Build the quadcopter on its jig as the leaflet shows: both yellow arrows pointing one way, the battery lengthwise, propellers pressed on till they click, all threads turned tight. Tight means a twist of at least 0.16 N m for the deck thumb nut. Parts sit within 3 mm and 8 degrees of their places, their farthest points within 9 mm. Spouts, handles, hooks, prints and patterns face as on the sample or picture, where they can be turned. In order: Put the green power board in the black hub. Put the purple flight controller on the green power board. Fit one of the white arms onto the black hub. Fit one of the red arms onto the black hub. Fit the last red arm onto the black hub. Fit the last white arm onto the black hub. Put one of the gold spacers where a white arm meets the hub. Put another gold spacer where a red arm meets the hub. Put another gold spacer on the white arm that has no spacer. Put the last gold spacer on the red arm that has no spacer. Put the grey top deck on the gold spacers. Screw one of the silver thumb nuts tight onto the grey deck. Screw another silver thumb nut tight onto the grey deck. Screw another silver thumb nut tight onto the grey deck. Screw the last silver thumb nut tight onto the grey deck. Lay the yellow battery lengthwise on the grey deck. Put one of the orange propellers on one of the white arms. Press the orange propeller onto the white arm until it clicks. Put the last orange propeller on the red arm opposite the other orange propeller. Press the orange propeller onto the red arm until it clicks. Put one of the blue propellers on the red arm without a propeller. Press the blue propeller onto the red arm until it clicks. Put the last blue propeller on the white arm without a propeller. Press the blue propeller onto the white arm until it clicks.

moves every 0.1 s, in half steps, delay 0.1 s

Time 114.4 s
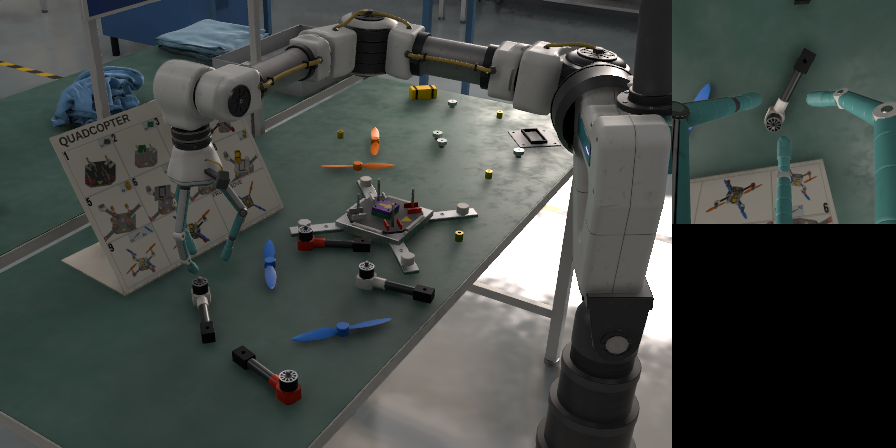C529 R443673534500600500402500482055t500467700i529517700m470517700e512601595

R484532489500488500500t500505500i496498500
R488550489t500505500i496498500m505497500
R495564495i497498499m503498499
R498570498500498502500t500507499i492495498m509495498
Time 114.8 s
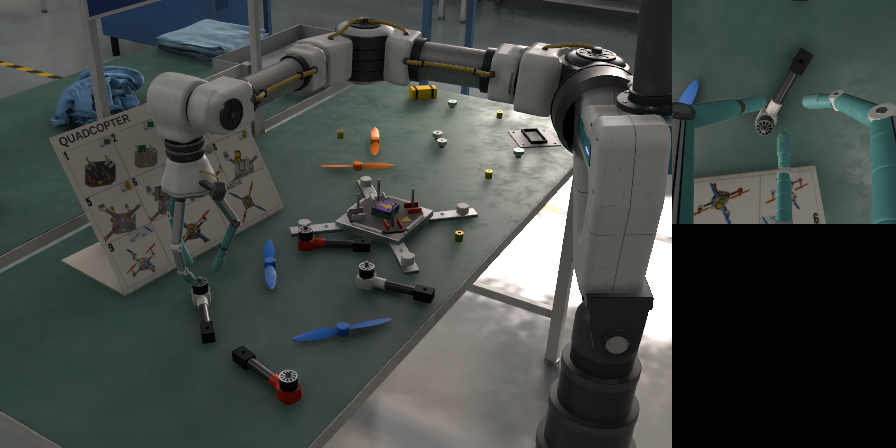C529 R441679533501600500403501477042t500473700i525514699m476514700e511604593

R500574498t500501500i499499500m502499500
R502574498t500499500m498501501e498536498
R502570498m496502501
R502562498
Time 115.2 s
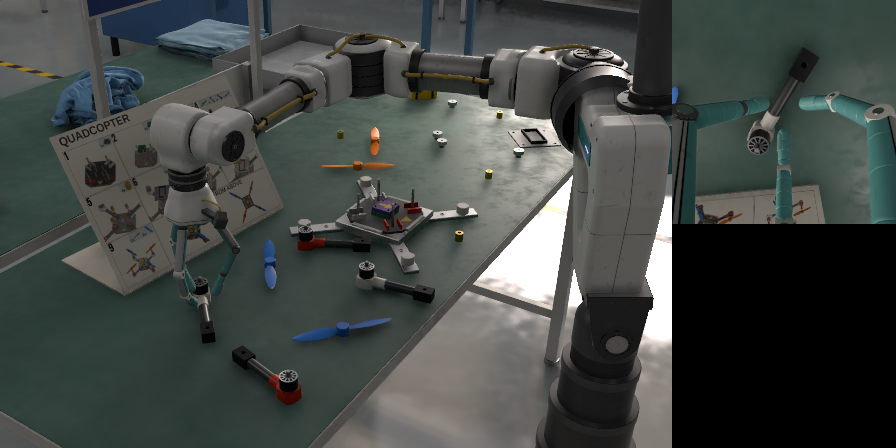C529 R440691533500600500403500476037t500475699i522513699m479512700e511610592

R502550498
R502536498
R503522496
R501510496
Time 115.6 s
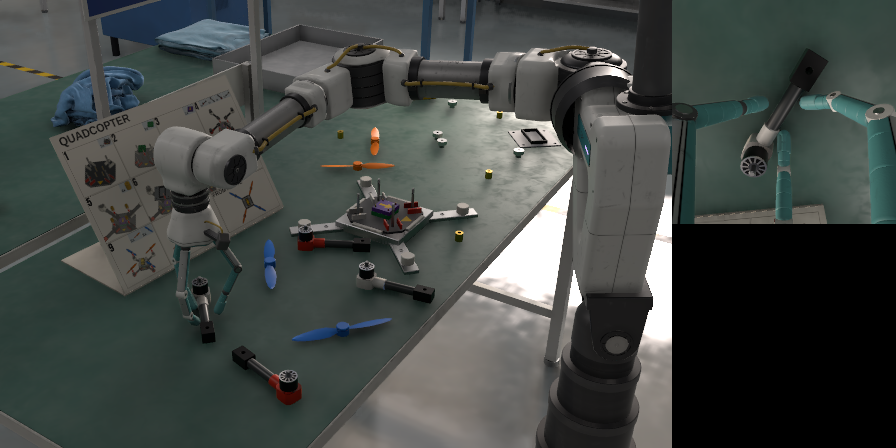C529 R440700533500600500403500476039t500475699i523513699m478513700e511615592

hold
hold
R502498498
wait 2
Rt500504501i496498501m505497500
Rt500507499
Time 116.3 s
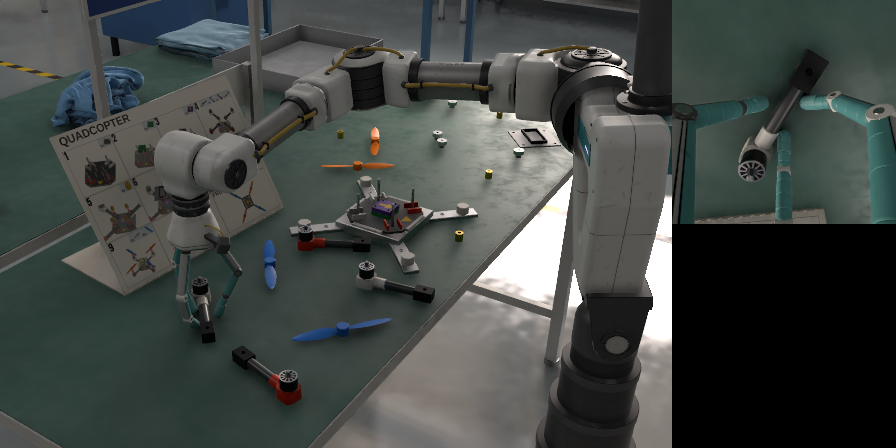C529 R440701533500600500403500476039t500475699i523513699m478513700e511616592

Rt500508498i495497500
Rt500508498
Rt500506499
Rt500506500
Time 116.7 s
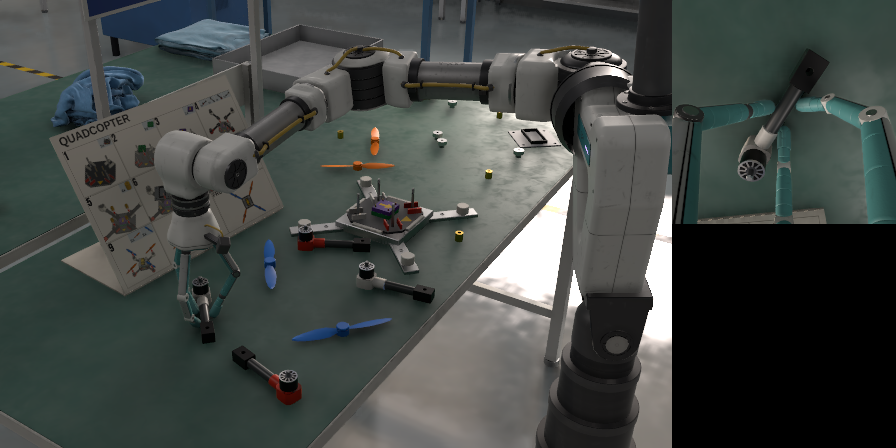C529 R440701533500600500403500476026t500483698i518510700m482510700e511616592

Rt500506499m501499500
Ri499497499m501498500
Rm502496499
Ri498494499m502495499
Ri498493498m502494498
Ri498492498m502493498
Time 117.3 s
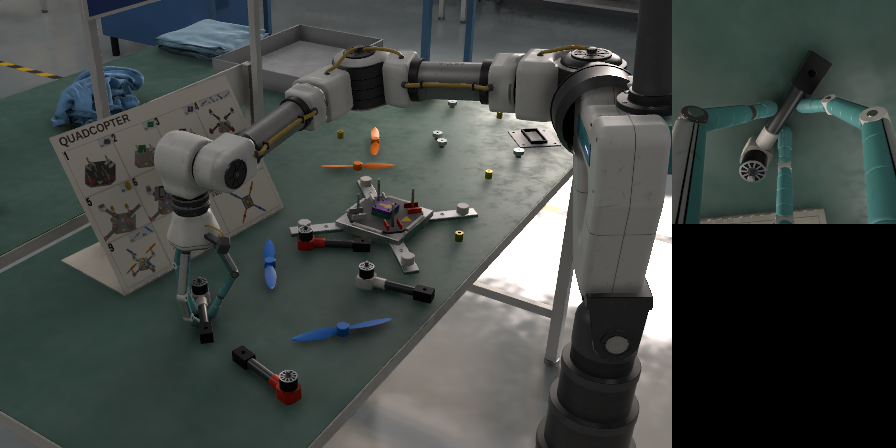C529 R440701533500600500403500476024t500486698i518511700m483511700e511616592

hold
hold
R502492498
R502482498
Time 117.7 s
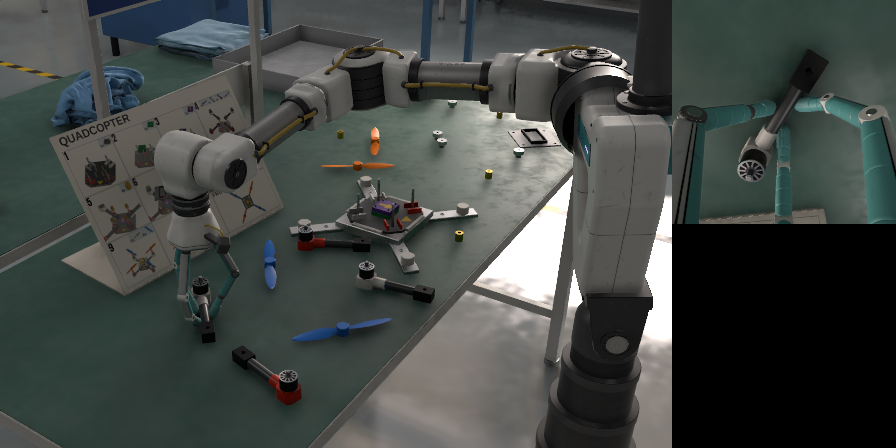C529 R440701533500600500403500476023t500484699i518509699m483509699e511616592

R502458498
R500434498
R500420498
R502420498e498458500
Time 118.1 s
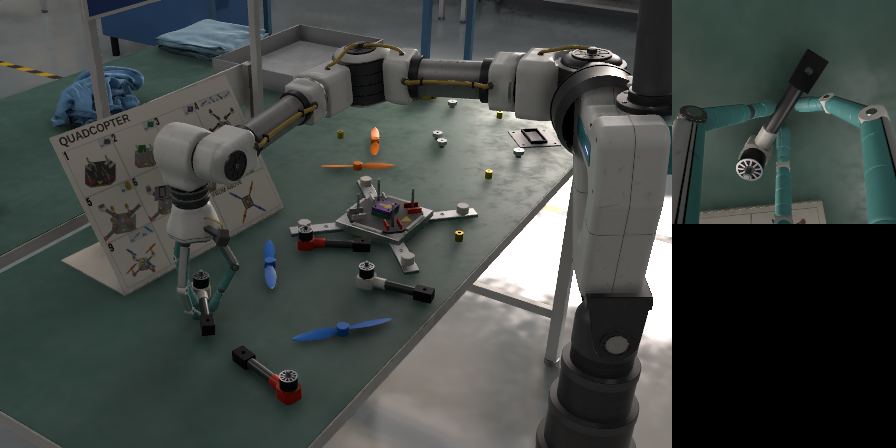C529 R440696533500600500403500476024t500484699i517508699m483509699e511614592

R502440498
R502460498
hold
hold
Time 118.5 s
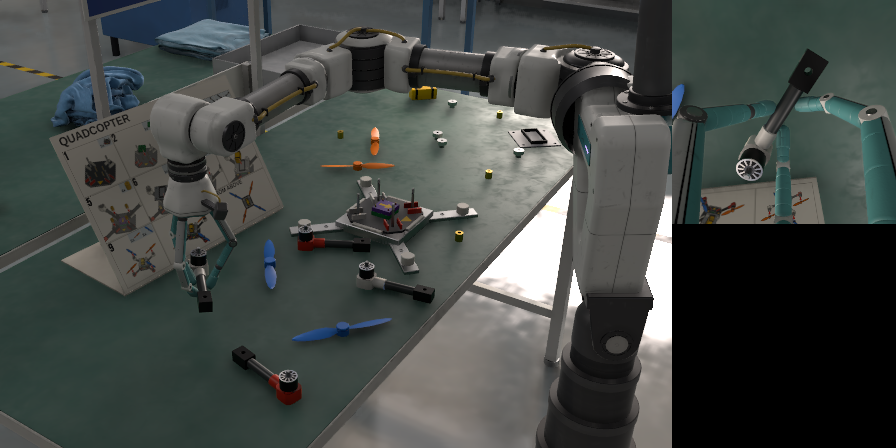C529 R440685533500600500403500476024t500484699i517508699m483509699e511608593

hold
R500488498
R500476498
R500458498
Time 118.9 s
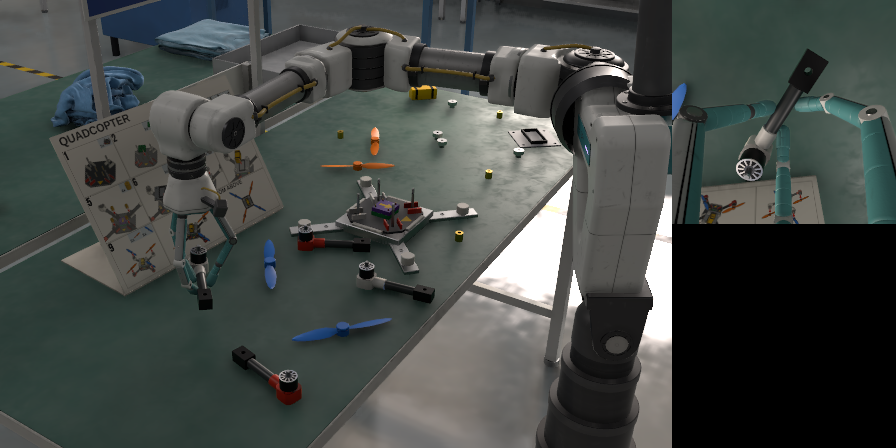C529 R440684533500600500403500476024t500484699i517508699m483509699e511607593

R504446499
R511452508502494500500
R520468522502486500500
R540484553500470500500
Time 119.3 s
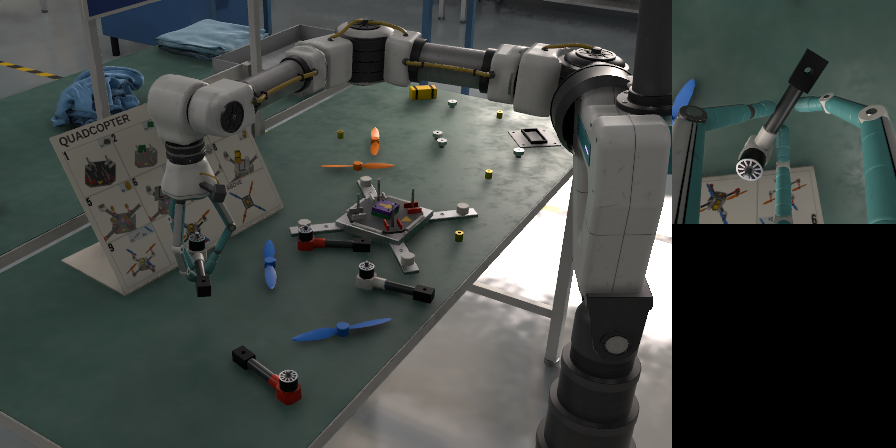C529 R441677533500600500403500475024t500484699i517508699m483509699e511604593

R563492582500452500500e549500592
R581496611500438498500e569500614
R593496623500430498500e583500621
R598496630500426498500e599502624
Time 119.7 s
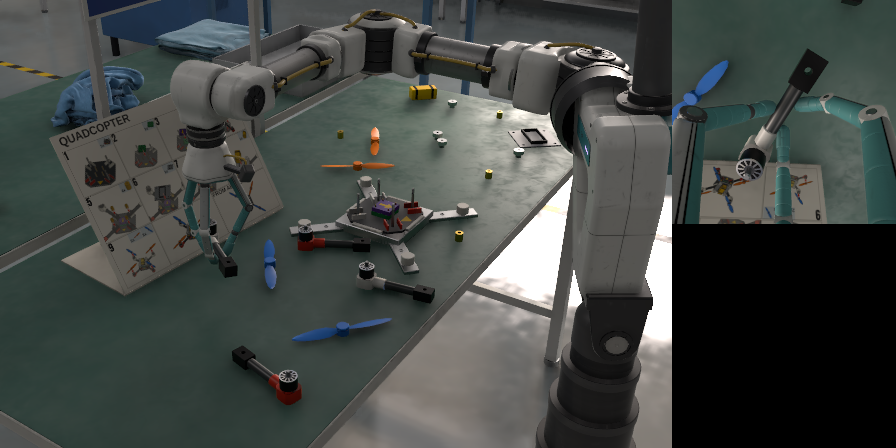C529 R449676545500600500411500454024t500484699i517508699m483509699e518603607

R600496631500424498500e607504618
R600498631500424498500e612508609
R600498631500424498500e620506600
R598498630500424498500
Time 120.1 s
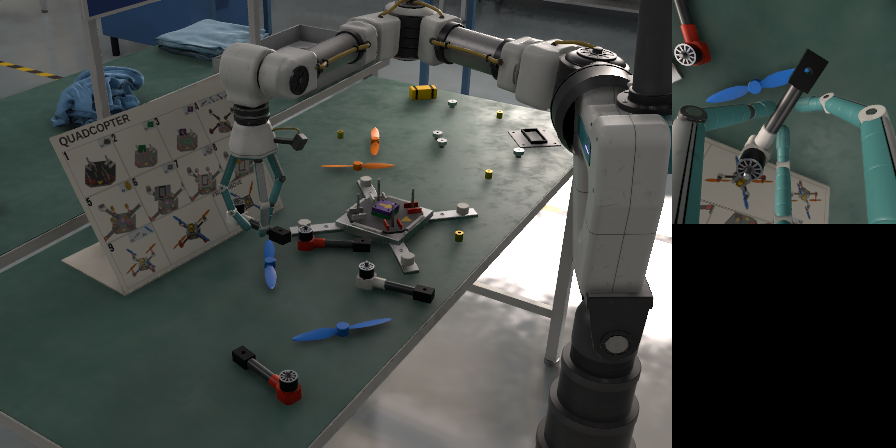C529 R465675567500600500438500421024t500484699i517508699m483509699e535604627

R600496631500422500500
R600496631502422500500
R598498630502424498500
R592504621502430498500
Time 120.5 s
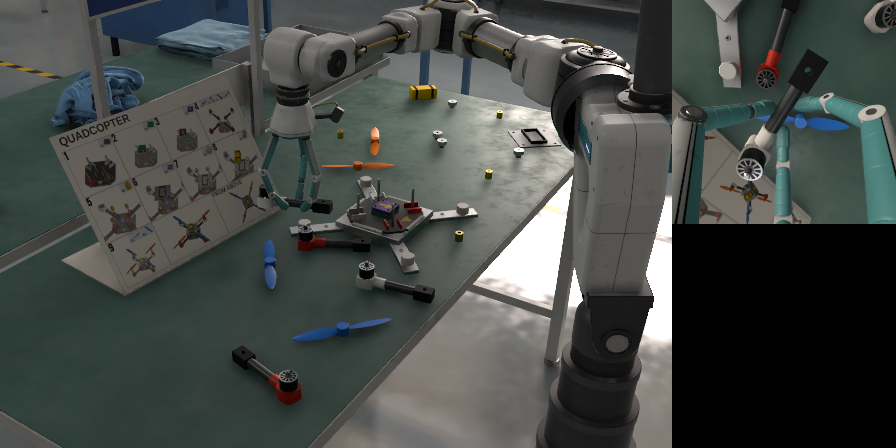C529 R481675589499600499478499402023t500484699i517508699m483509699e557605642

R581510604500438498500
R559514573500454498500
R536516544500472500500
R514512519502486500500
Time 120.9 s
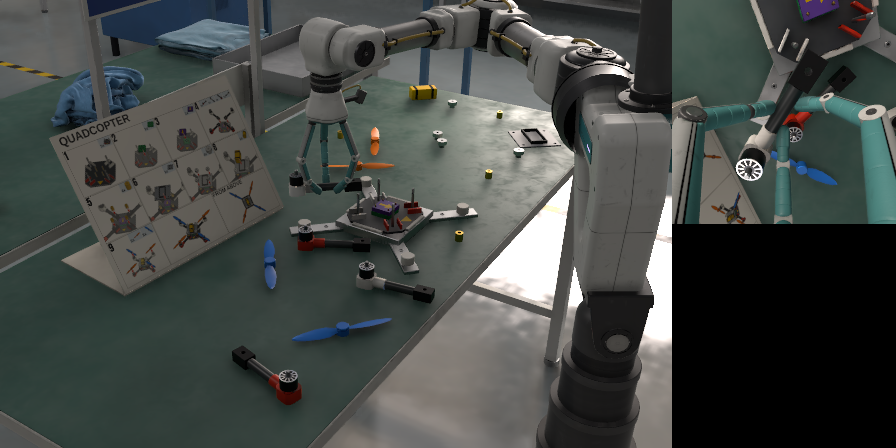C529 R494677608500600499514499401023t500484699i517508699m483509699e577607649

hold
hold
R503496496
R503496496
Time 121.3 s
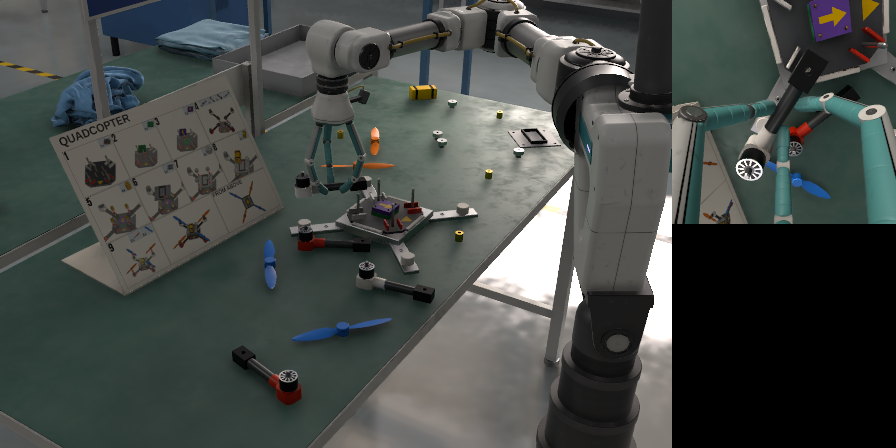C529 R496679611500600500520500402023t500484699i517508699m483509699e580608649

hold
hold
R501496496502500500500
R501498496504500503500
R503498495509500504500
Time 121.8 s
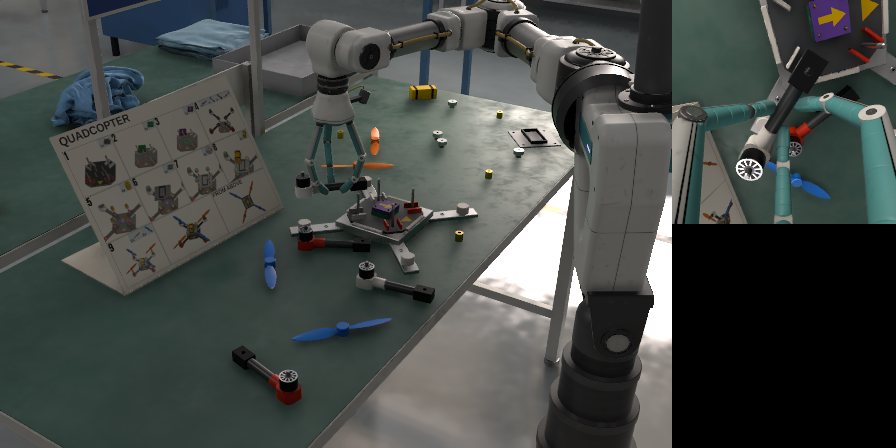C529 R496679611500600500520500402023t500484699i517508699m483509699e579608649

R506500493511500506500
R506506493511500506500
R504512493
R501516496504500503500
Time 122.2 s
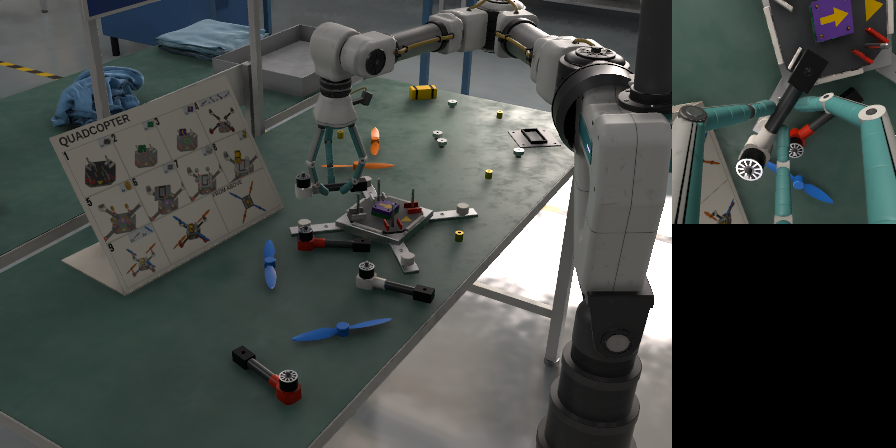C529 R496679611497600506520506402023t500484699i517508699m483509699e580608650

R500516498
R502512498
R503506496
hold
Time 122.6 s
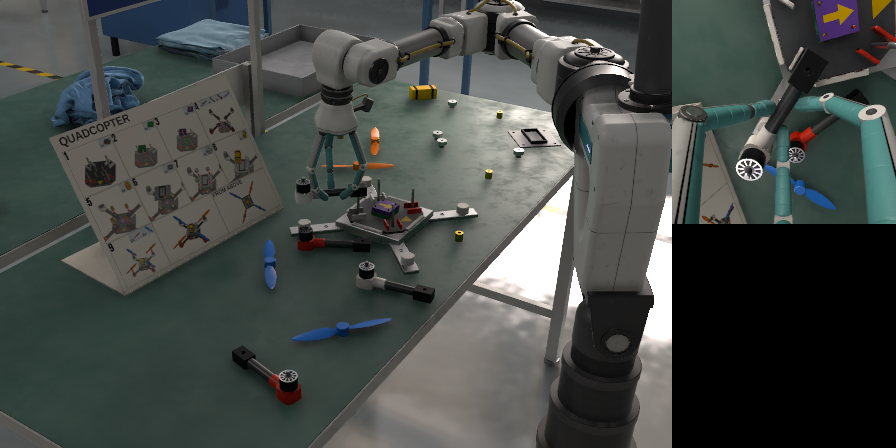C529 R496682610496600507520508402023t500484699i517508699m483509699e580609650

hold
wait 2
R502498498
R502502498
R502512498
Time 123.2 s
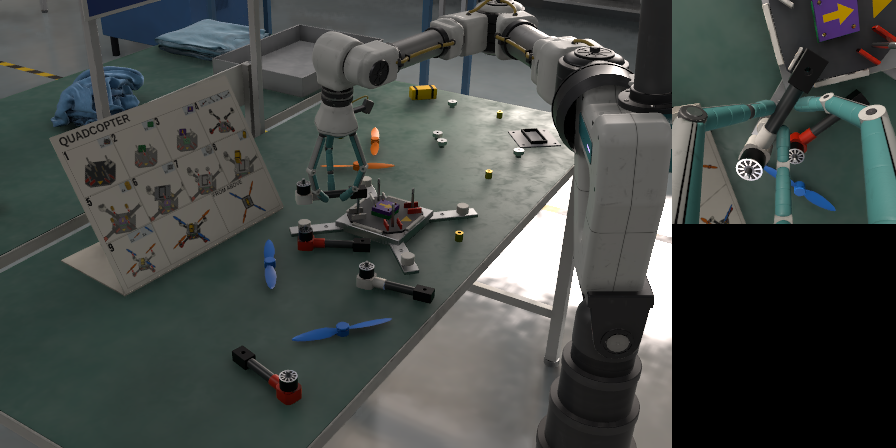C529 R496683610496600507520508402023t500484699i517508699m483509699e580609649

R500522498
R500530498
R500534498e500502500
R502534498
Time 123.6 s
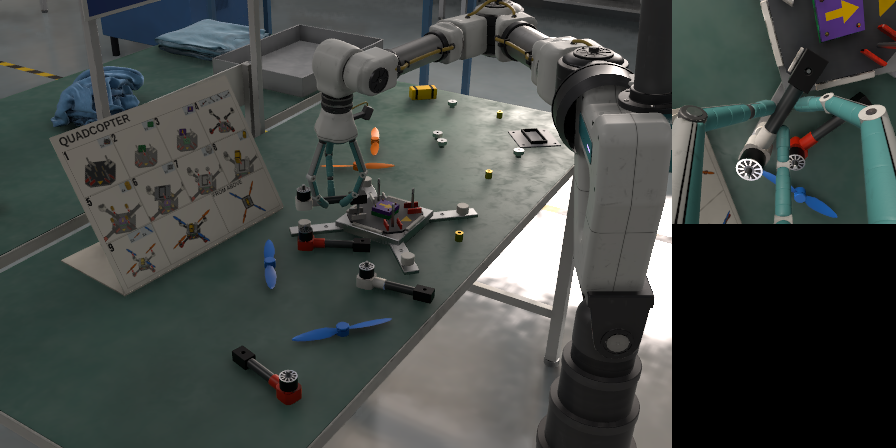C529 R496687610496600507520508402023t500484699i517508699m483509699e579610649

R502532498
R503528496
R503524496
R502516498
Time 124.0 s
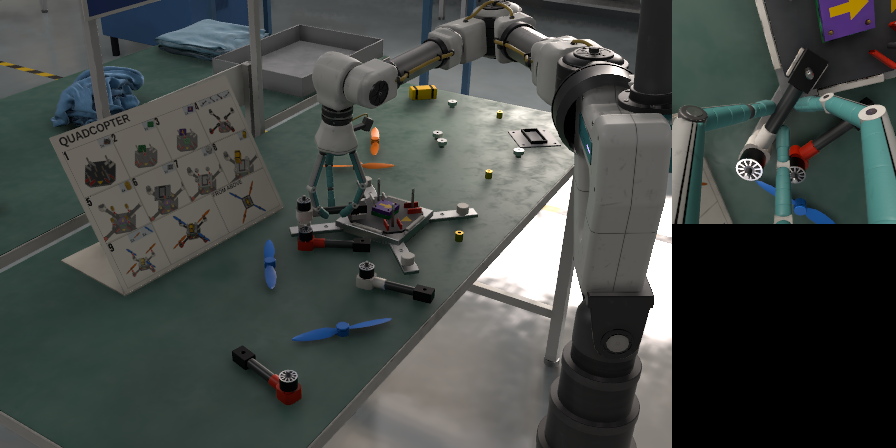C529 R496693610496600507520508402023t500484699i517508699m483509699e579610649

hold
hold
R500498498
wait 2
Rt500503499i500501500m500501500
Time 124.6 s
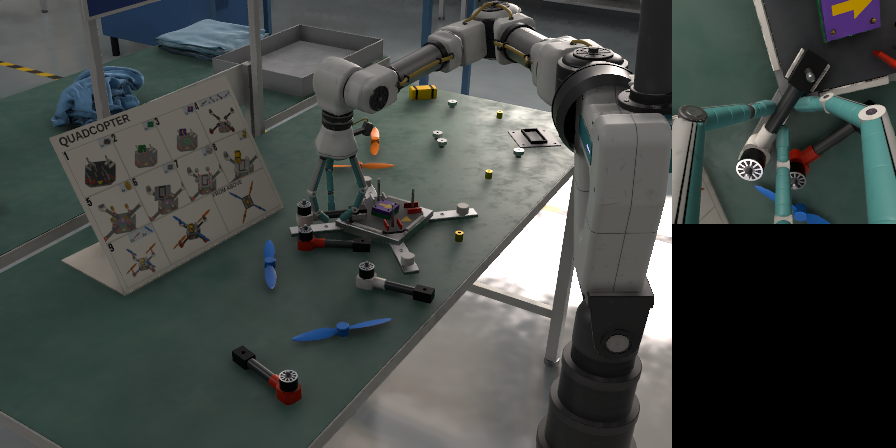C529 R496695610496600507520508402023t500484699i517508699m483509699e579611649

Rt500501500i500500501m500500501
Rt500499500i501500500m499500500
Rt500498500i502500500m498500500
Rt500497500m497500500
Rt500497500i503501500m496501500
Rt500494500i504502500m496502500
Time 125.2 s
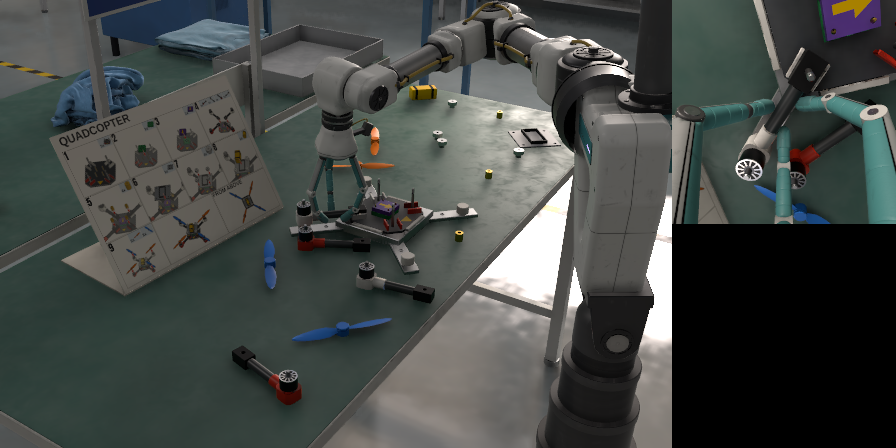C529 R496695610496600507520508402028t500481699i519510699m482510699e579611649

Ri502502500m497503500
Rm499501500
Rt500499500
Ri500501500
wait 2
R502490498
R503478496
